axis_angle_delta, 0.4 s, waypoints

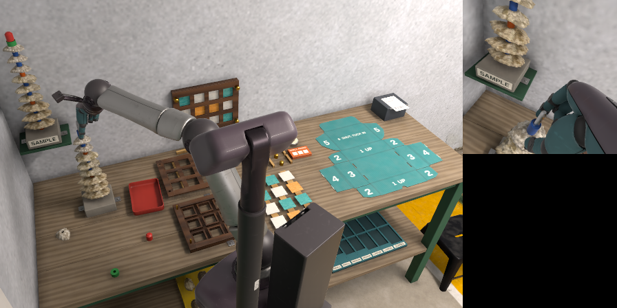R 703 176 345, 11 29 -95, 94 -35 0, 18, tips 15 25 126, 15 73 128, 6 44 65, -10 42 57, -22 42 51. Base. Camera -425 540 1152, 57 -52 -64, -67 -74 1

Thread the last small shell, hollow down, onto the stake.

position: 0.0 0.0 0.0; rotation: 0.95 -0.24 0.21 0.1; gripper: 7.1; thumb: 0.0 -3.7 -0.3; index: 0.1 3.3 -0.4; middle: 0.0 -0.1 0.8; ring: 0.0 -0.2 0.6; little: 0.0 -0.2 0.5
